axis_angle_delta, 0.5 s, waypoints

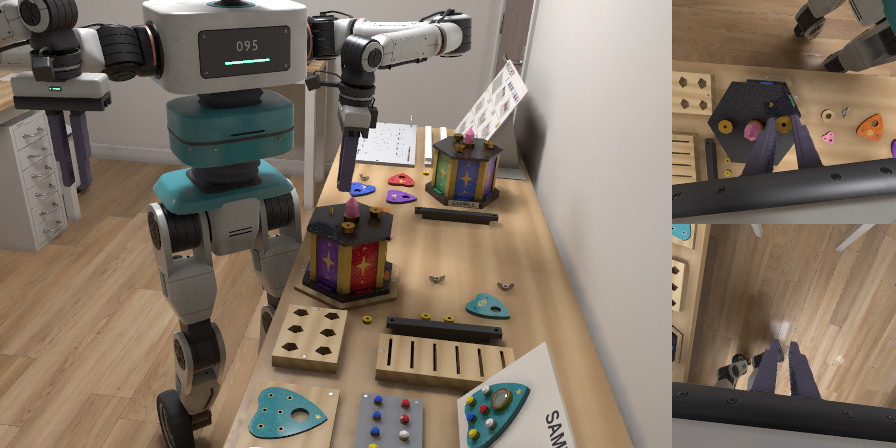R 350 -389 287, 0 0 -100, -48 -88 0, 16. L 384 103 198, -5 -7 -100, -90 44 1, 23. Base. Camera 1331 -503 683, -75 47 -46, 51 86 4

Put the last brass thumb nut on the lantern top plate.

right position: 0.0 0.0 0.0; rotation: 1.00 0.04 0.05 0.1
left position: 0.6 -3.0 -0.1; rotation: -0.02 -0.03 1.00 10.1; gripper: 1.5
